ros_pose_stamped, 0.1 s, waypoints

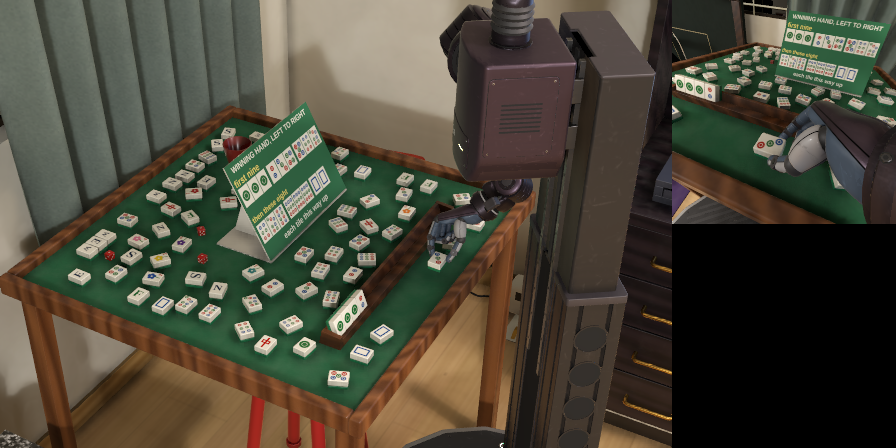R 95 -203 53, 34 44 -83, 81 -58 2, 13, tips 12 20 104, 13 55 105, 6 36 59, -8 34 52, -17 33 47. Base. Camera 475 1558 1367, -8 -82 -57, -100 10 0
pose: {position: {x: 0.0950, y: -0.2031, z: 0.0532}, orientation: {x: -0.850, y: -0.441, z: -0.261, w: 0.123}}
gripper: {position: 0.0132}
thumb: {thumb_x: 0.0124, thumb_y: 0.0199, thumb_z: 0.1043}
index: {index_x: 0.0126, index_y: 0.0549, index_z: 0.1053}
middle: {middle_x: 0.0057, middle_y: 0.0365, middle_z: 0.0585}
ring: {ring_x: -0.0080, ring_y: 0.0336, ring_z: 0.0522}
little: {little_x: -0.0172, little_y: 0.0329, little_z: 0.0473}
base: {forward: 0.0000, left: 0.0000, turn_left: 0.000}

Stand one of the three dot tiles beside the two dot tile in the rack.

pose: {position: {x: 0.1224, y: -0.1847, z: 0.0906}, orientation: {x: -0.788, y: -0.581, z: -0.202, w: 0.037}}
gripper: {position: 0.0001}
thumb: {thumb_x: 0.0146, thumb_y: 0.0397, thumb_z: 0.0994}
index: {index_x: 0.0153, index_y: 0.0373, index_z: 0.0988}
middle: {middle_x: 0.0057, middle_y: 0.0364, middle_z: 0.0555}
ring: {ring_x: -0.0080, ring_y: 0.0336, ring_z: 0.0503}
little: {little_x: -0.0174, little_y: 0.0326, little_z: 0.0459}
base: {forward: -0.0003, left: 0.0001, turn_left: 0.000}
